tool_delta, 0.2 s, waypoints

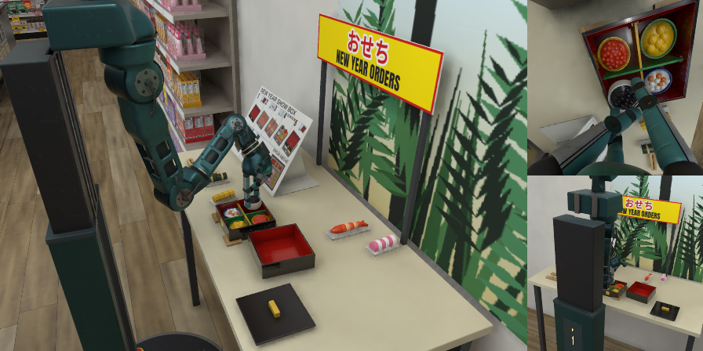R -30 729 1152, 0 100 -1, -92 0 40, 56, tips 0 35 135, 33 19 164, -32 18 164. Base. Camera 810, -1 49 87, 100 2 0

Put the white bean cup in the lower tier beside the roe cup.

R500501516500500502485t500500501i447469477m551471479 B500500500
